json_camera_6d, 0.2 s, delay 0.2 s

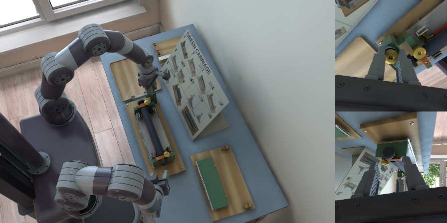R -31 258 1381, 12 -30 94, -96 21 19, 46. L -72 -101 1584, 11 52 85, -51 76 -40, 24. Base. Camera 1474, -2 -47 -88
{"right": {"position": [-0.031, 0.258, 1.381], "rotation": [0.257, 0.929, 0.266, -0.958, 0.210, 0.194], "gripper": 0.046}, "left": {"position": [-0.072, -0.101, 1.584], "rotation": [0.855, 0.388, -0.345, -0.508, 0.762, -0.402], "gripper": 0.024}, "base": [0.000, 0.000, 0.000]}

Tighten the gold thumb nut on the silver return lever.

{"right": {"position": [-0.031, 0.258, 1.381], "rotation": [0.257, 0.929, 0.265, -0.958, 0.210, 0.194], "gripper": 0.046}, "left": {"position": [-0.072, -0.101, 1.584], "rotation": [0.069, 0.821, -0.567, -0.997, 0.069, -0.021], "gripper": 0.000}, "base": [0.000, 0.000, 0.000]}
